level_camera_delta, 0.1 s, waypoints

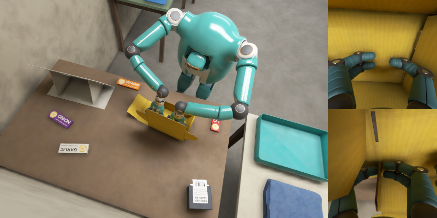R -10 1135 532, -22 93 -31, 89 7 -44, 7, tips 0 -16 129, 12 9 128, -12 8 131. L 135 1144 494, -3 100 -3, 91 1 -42, 28, tips 0 23 129, 12 -22 130, -12 -22 131. Base. Camera 1146, 5 88 47, 100 -5 0

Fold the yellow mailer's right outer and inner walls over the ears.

R499493499500500499524t500486500i500515502m500516500 L501511499501501500504t500501504i500496503m500499501 B500500500
